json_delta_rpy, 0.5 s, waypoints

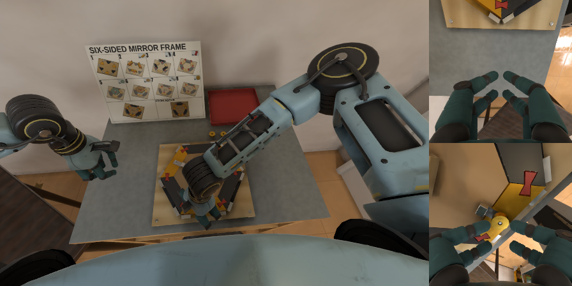R 225 37 42, -9 12 -99, -81 -59 0, 25, tips 18 -21 109, 19 21 109, -19 21 109, -19 -21 109. L 340 290 140, 0 0 -100, -100 -1 0, 7, tips 19 12 131, 19 -11 131, -19 -12 131, -19 11 131. Base. Head -5 58. Camera 122 -4 588, 53 -5 -85, -9 -100 0

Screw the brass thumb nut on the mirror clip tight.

{"right": {"position": {"x": -7.0, "y": -7.2, "z": -0.5}, "rotation": {"roll": 0.5, "pitch": -0.1, "yaw": 27.3}, "thumb": {"thumb_x": 0.0, "thumb_y": -0.1, "thumb_z": 0.1}, "index": {"index_x": 0.0, "index_y": 0.1, "index_z": 0.1}, "middle": {"middle_x": 0.0, "middle_y": -0.8, "middle_z": 0.2}, "ring": {"ring_x": 0.0, "ring_y": 0.0, "ring_z": 0.1}}, "left": {"grip": 0.07, "index": {"index_x": 0.0, "index_y": -0.4, "index_z": 0.1}, "middle": {"middle_x": 0.0, "middle_y": -0.4, "middle_z": 0.1}, "ring": {"ring_x": 0.0, "ring_y": 0.4, "ring_z": 0.1}}, "base": {"forward": 0.0, "left": 0.1, "turn_left": 0.0}}
